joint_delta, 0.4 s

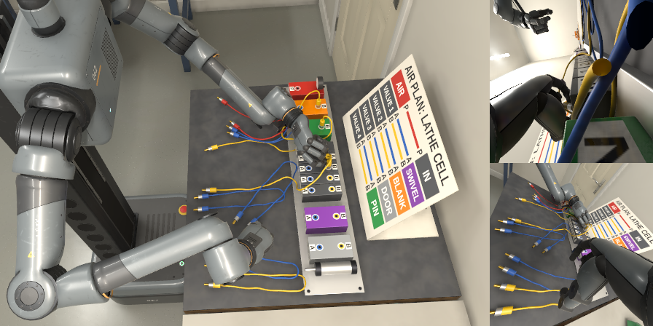R joints -15 60 7 121 84 -68 -39, 435 -349 136, -1 0 -100, 57 82 0, 39, tips 17 9 116, 27 84 117, 6 44 75, -13 40 67. L joints 34 22 -60 61 4 23 -24, 667 -45 66, 85 -36 -38, 24 91 -32, 14, tips 20 -25 107, 26 -67 109, 6 -44 75, -13 -40 67. Torso joints 722. Base. Camera 452 -737 1137, -2 54 -84, 100 -4 -5

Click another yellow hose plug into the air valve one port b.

R500500500501500500500501t500500500i500500500m500500500r500500500 L513522484517493476522501t498501500i500500501m500500500r500500500
